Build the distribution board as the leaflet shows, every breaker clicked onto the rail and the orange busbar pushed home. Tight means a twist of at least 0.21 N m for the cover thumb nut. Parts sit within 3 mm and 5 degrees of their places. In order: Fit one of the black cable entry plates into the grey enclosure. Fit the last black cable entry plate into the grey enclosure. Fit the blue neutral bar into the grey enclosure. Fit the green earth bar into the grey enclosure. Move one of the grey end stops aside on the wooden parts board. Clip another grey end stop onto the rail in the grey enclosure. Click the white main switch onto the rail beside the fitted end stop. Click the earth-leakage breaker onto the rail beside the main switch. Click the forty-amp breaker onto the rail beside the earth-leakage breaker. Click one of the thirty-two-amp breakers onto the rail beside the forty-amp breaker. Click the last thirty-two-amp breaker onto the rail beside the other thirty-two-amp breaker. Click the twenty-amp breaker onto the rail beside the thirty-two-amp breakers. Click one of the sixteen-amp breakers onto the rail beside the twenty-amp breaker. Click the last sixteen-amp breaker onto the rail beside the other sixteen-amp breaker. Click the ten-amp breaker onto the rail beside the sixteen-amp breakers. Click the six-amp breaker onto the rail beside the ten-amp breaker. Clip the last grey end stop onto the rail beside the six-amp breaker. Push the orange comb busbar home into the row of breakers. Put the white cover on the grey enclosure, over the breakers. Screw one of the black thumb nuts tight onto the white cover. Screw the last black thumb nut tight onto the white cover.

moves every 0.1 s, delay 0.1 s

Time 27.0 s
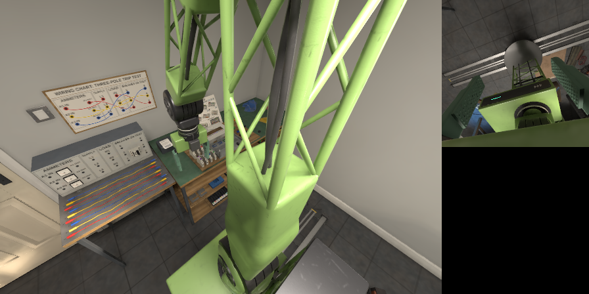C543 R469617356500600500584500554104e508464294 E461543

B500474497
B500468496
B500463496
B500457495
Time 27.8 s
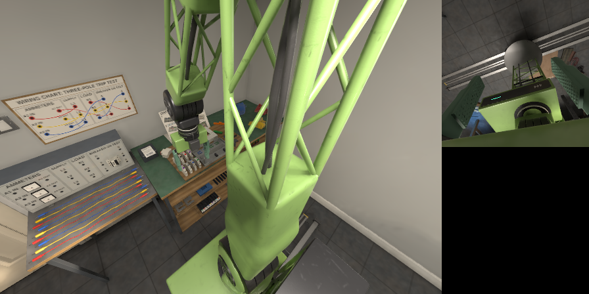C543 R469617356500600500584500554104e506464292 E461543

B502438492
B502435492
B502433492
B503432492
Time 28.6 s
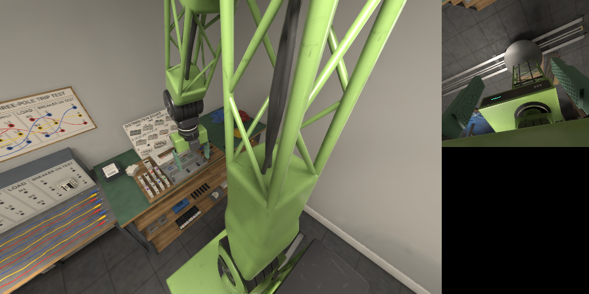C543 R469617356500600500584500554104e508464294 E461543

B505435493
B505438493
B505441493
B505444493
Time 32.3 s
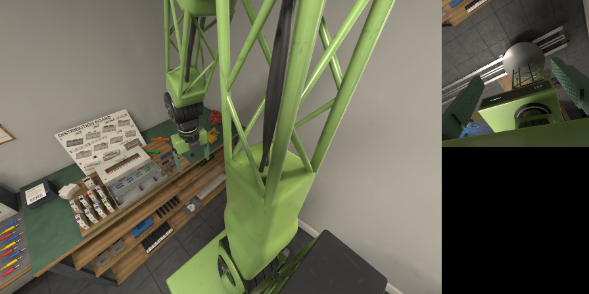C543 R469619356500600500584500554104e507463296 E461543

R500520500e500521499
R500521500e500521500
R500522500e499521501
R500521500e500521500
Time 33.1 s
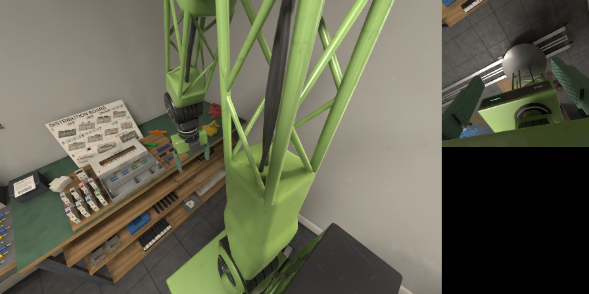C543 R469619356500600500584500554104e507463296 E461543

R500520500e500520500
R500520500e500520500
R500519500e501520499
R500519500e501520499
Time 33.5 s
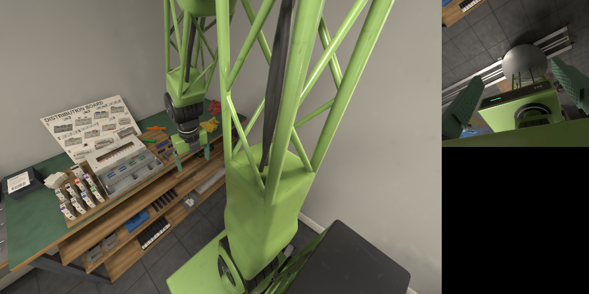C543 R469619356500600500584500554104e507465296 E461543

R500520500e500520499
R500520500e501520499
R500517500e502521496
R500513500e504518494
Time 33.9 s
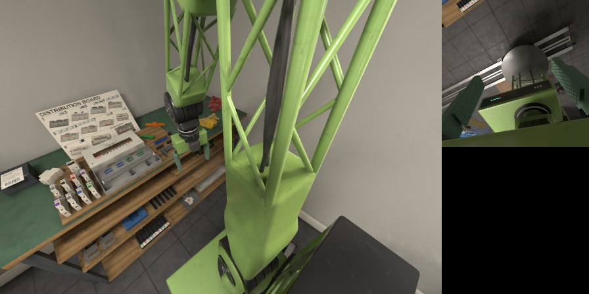C543 R469618356500600500584500554104e508463295 E461543

R500508500e502511496
hold
hold
hold
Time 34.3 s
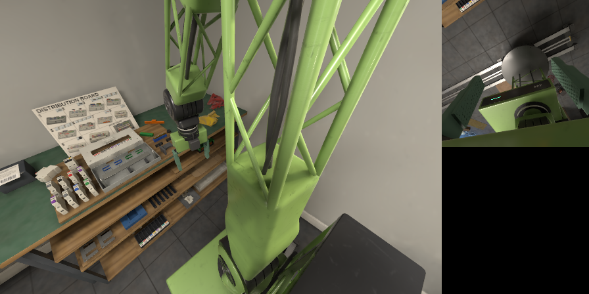C543 R469617356500600500584500554104e509464294 E461543

hold
E505499
E526497
E558494
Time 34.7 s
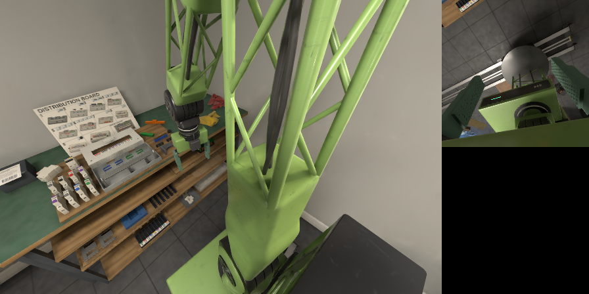C543 R473617357500600500585500552104e510465293 E463542

E591491
E614489
E620488
E608489
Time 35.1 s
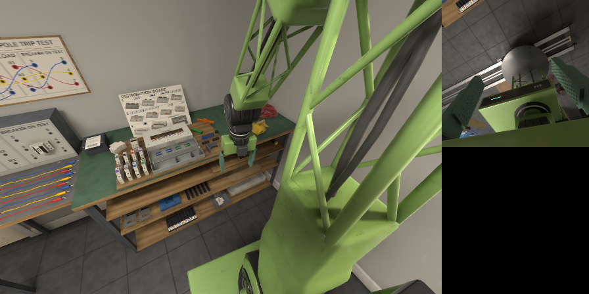C540 R527618354500600500599500511104e535465281 E487540

E579492
hold
hold
hold
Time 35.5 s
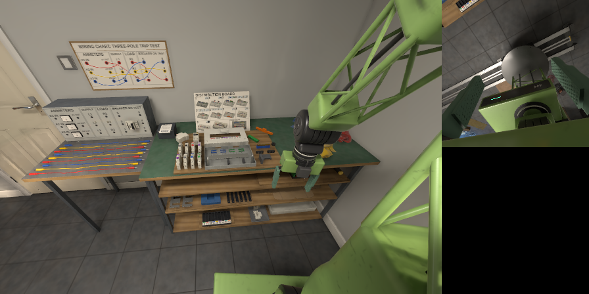C539 R558618341500600500599500485104e547466268 E503538

hold
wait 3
R500493502500501500460
R500486507500503500460
R501485521500507500460
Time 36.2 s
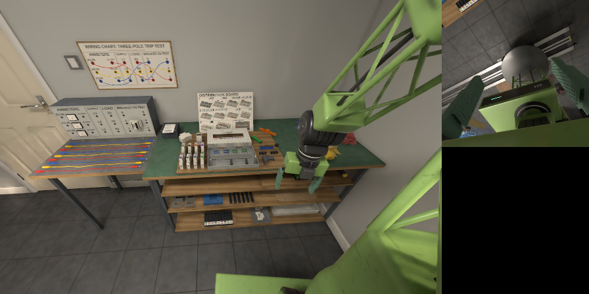C539 R560616341500600500598500483097e547466266 E503538

R501491537500513500460
R502499548500517500460
R502505552500518500462
R502510554500519500500
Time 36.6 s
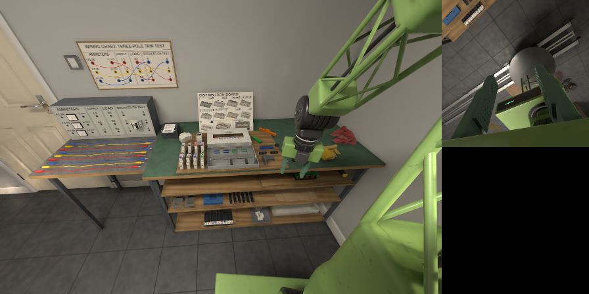C539 R560613354500600500594500466048e548467276 E503538

R502513554500519500500
R502514553501519500500
R502516553501519500500
R501517552501519500500
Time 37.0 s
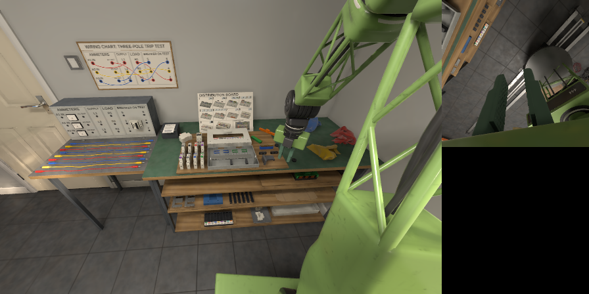C539 R561618378500600499581499441025e551471299 E503538

R501519552501518500500
R502521551501518500500
R502522550501518500500
R502523550501518500500
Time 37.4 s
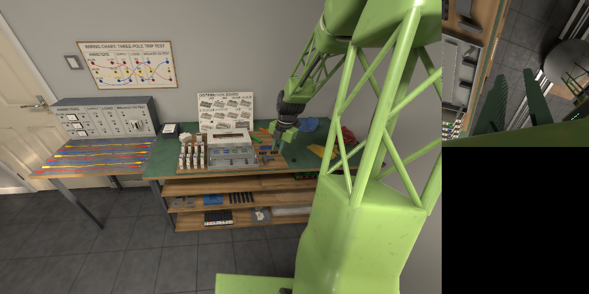C539 R562626400500600499561499421025e553478322 E503538

R502525549501517500500
R502526548501517500500
R502528547500517499500
R502530545500516499500
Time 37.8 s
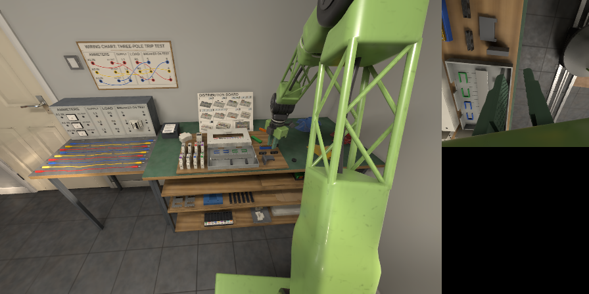C539 R563637422499600499538500408025e555489344 E503538

R502533544501516500500
R502536539501514500500
R501538534501512500500
R500535524501508500500
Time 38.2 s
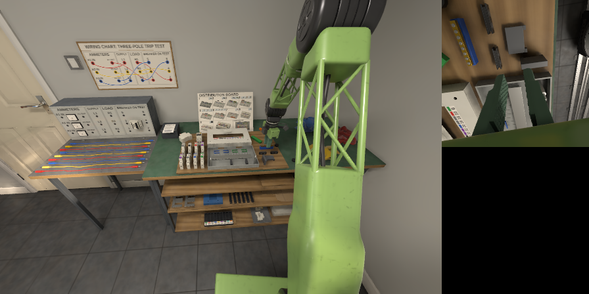C539 R564653442500600499513499401025e556506368 E503538

R500529514501505500500
R500521506
R500514502
R500508500
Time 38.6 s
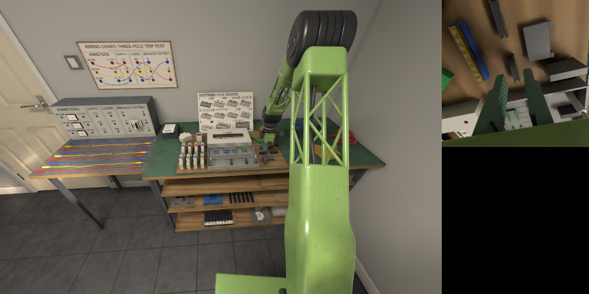C539 R564664447500600499507499400025e557512374 E503538

R500504500
hold
R500500500
hold
hold
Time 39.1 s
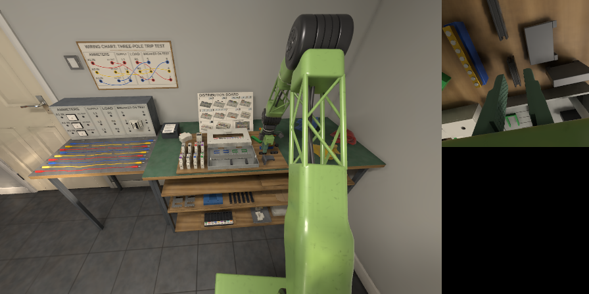C539 R564666448500600500507500400025e557513376 E503538

R500507500
R500514501
R499517501
R499514500
R499510500
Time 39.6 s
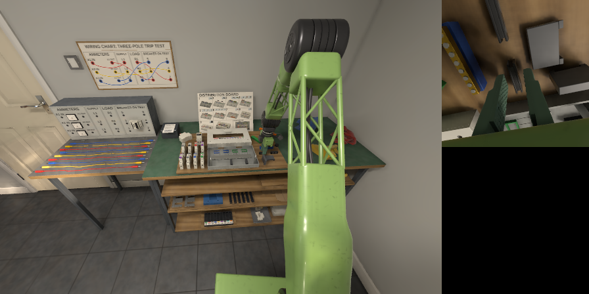C539 R564672448500600500507500400025e557516379 E503538

R500507501
hold
hold
hold
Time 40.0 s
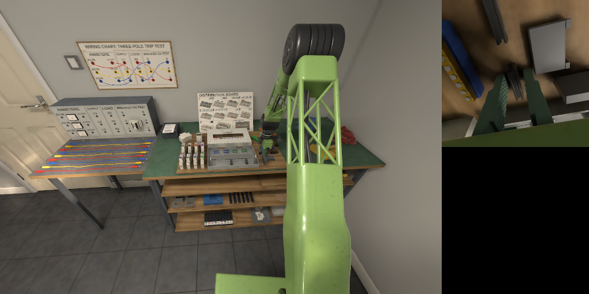C539 R564674448500600500507500400025e557517380 E503538

R500500500500500500475
hold
hold
hold
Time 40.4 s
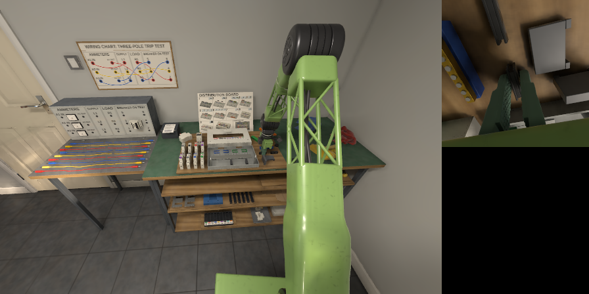C539 R564674448500600500507500400010e557517380 E503538

hold
hold
R500498500
R500491500
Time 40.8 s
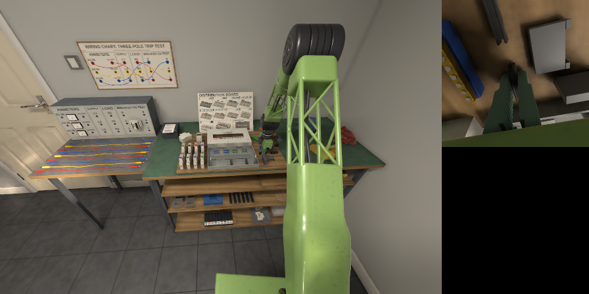C539 R564674448500600500507500400009e557517380 E503538

R497483500
R486474502
R473470504
R461473506
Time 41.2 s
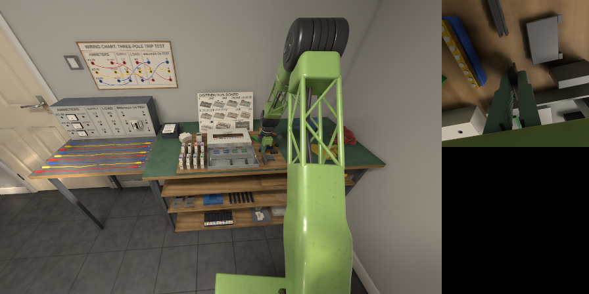C539 R559665449500600500507500400009e553512375 E503538

R453479508
R449486509
R448489509
R448493508
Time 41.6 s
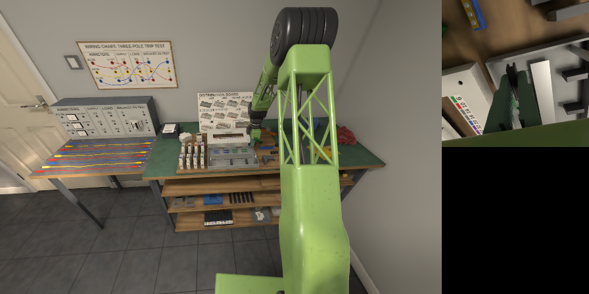C539 R542657452500600500507500400009e543510373 E503538

R447496509
R447499509
R447503508
R449507508
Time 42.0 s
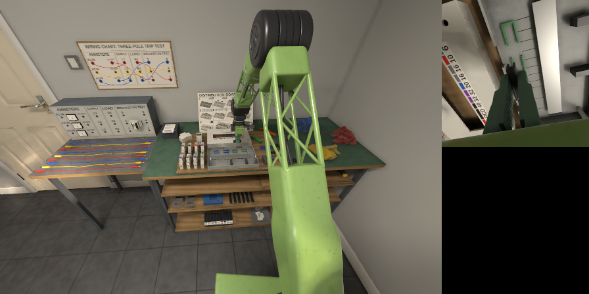C539 R519655456500600500507500400009e530511374 E503538

R453511508
R464515506
R476518504
R488515502
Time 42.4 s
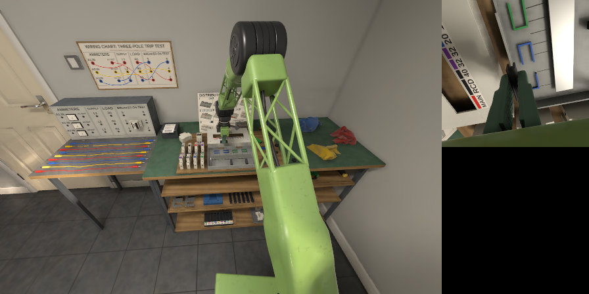C539 R499660459500600500507500400009e518517377 E503538

R496512501
R500508500
R501505500
hold
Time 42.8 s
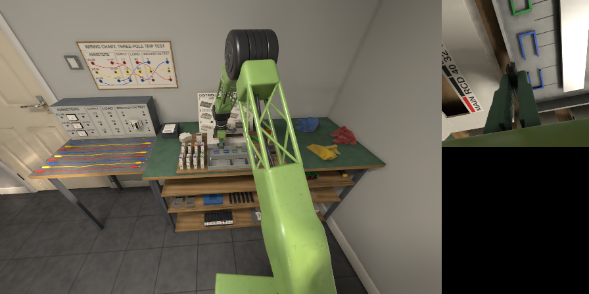C539 R496666459500600500507500400009e515520380 E503538

R500500500
hold
hold
hold
R500502500
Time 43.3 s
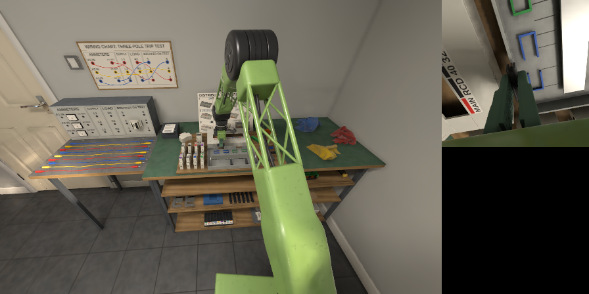C539 R496666459500600500507500400009e515520380 E503538

R500504499
R500505499
R500505500
R500505501
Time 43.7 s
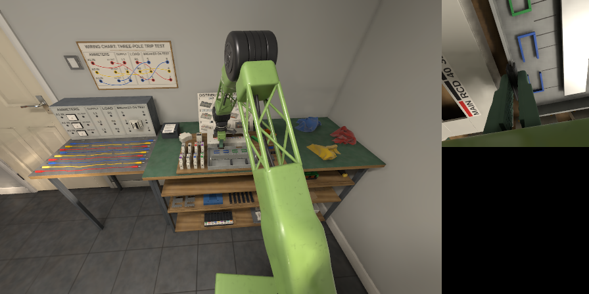C539 R496667459500600500507500400009e515521381 E503538

R500506500
R500508500
R500500500
hold
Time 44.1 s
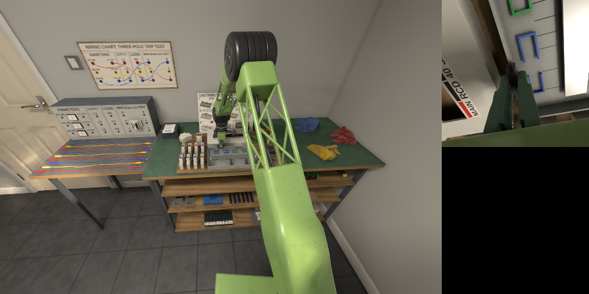C539 R496668459500600500507500400009e515521381 E503538

hold
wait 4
R501501501
hold
R501501501
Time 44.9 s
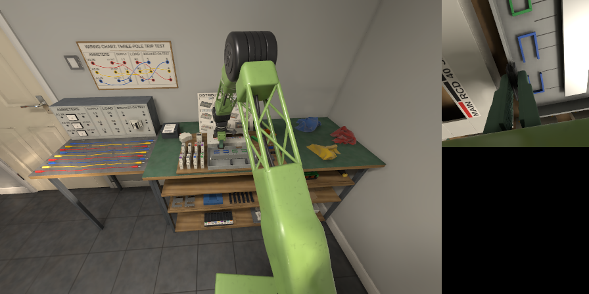C539 R496668459500600500507500400009e515521381 E503538

R500501501
R499500501
hold
R499500500
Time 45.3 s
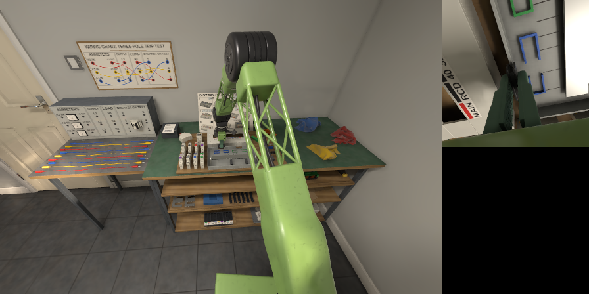C539 R496668459500600500507500400009e515522381 E503538

R499500499
hold
R500500499
R500500499
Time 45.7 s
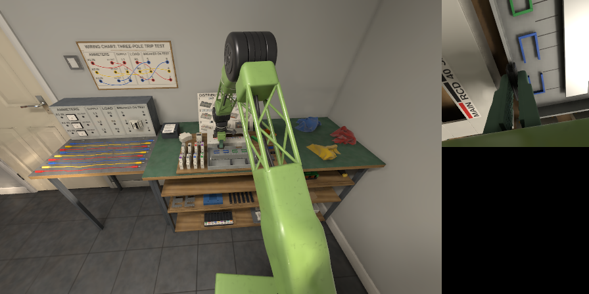C539 R496668459500600500507500400009e515521381 E503538

R501500499
hold
R502501500
R501501501
R500500502
R499500502
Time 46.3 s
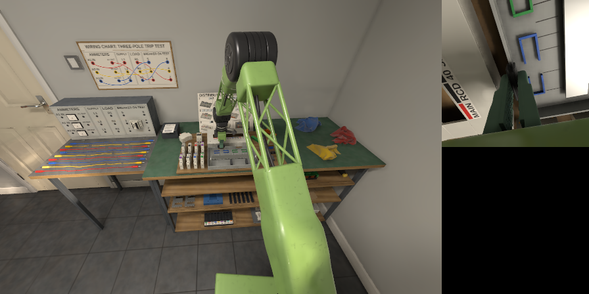C539 R497668459500600500507500400009e515522381 E503538

R499500501
R499501500
R499502500
R500504499
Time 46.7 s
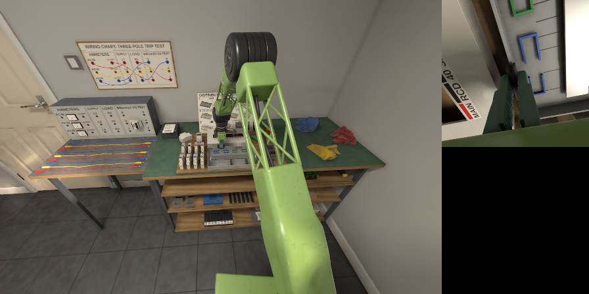C539 R496668459500600500507500400009e515522382 E503538

R500505499
R500505500
R500505500
R500504500
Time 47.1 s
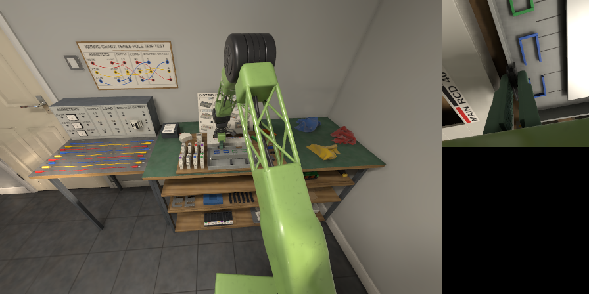C539 R496670459500600500507500400009e515523382 E503538

R500504500
R500505500
R500505500
hold
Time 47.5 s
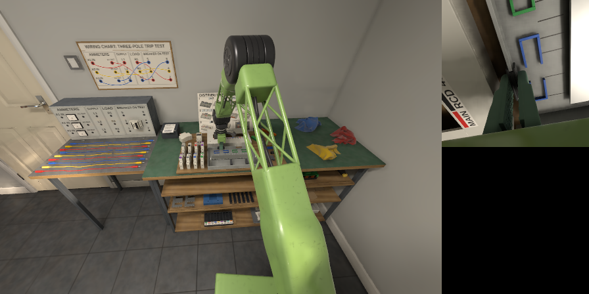C539 R496672459500600500507500400009e515524383 E503538

R500500500
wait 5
R500500500500500500510
R500500500500500500508
hold
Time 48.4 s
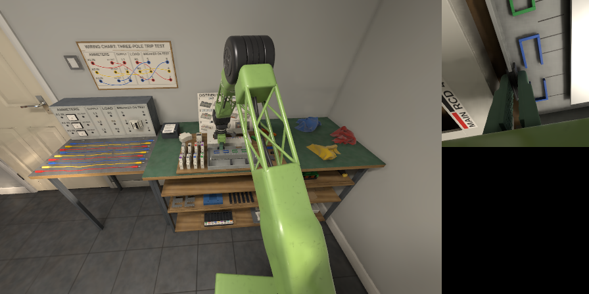C539 R496672459500600500507500400010e515524383 E503538

hold
R500496500
R500488500
R503479499
